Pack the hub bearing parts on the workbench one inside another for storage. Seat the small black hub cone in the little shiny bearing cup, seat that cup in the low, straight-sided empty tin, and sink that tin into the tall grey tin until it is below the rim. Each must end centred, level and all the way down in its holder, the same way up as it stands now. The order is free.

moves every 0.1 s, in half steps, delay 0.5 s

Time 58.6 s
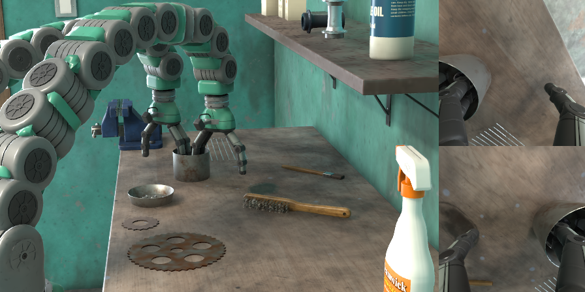C515 R494625684502600498419503558111t500435645i512563647m488563647e459532637 L458625710497600502419496559111t500565645i512437647m488437647e411543671

Ri500504499 Li500496499m500499500
Ri500504499m500502499 Li500495499m500497500
Rm500505499 Lm500495499
R500498500m500506499 L500498500i500497499
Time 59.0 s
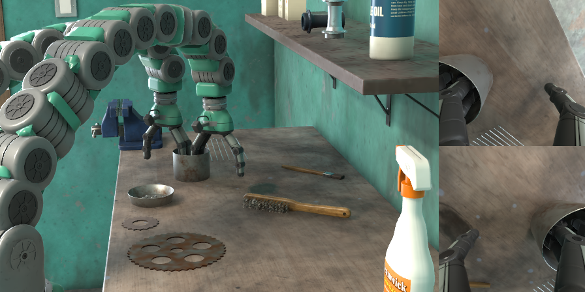C515 R493626685503600498419503558107t500435645i512559648m488558648e458533638 L459626709497600502419496559106t500565645i512442648m488442647e412544671

R500490500i500501500 L500490500
R500478500 L500478500
R500460502 L500460500m500499500
R500440502t500497500i500503500m500503500 L498442498t500503500i500498500m500497500
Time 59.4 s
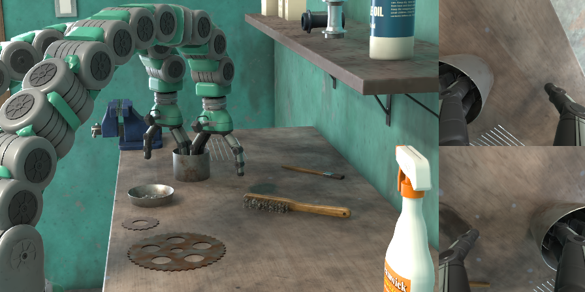C515 R493626685503600498419503558108t500435645i512563647m488558648e458533638 L460626709497600502419496558109t500565645i512438647m488440648e412544671

R500424498t500492500i500508500m500509500 L498422500t500508500i500492500m500491500
R499414494500500500500t500492501i500509500m500510500 L496414498500500500500t500510500i500490500m500490500
R499412488502500498500t500493500 L488414495502500498500t500507500i500493500
R500418478502500498500t500497500 L481418492502500498500
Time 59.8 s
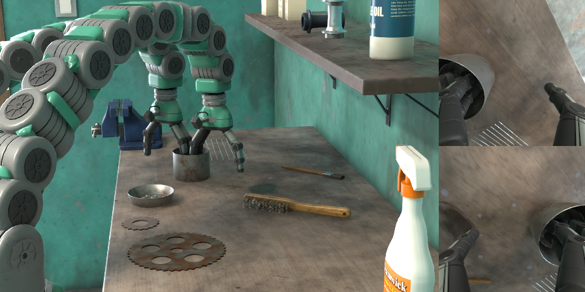C515 R493622685503600498419504558111t500435645i512564647m488563647e458532637 L460623709497600502419496558111t500565645i512436647m488437647e412543670

R501426474504500498500 L477426492504500498500
R501434472504500498500 L475432491504500496500
R501442474502500496500 L475438491504500496500
R500448478502500496500 L479448494
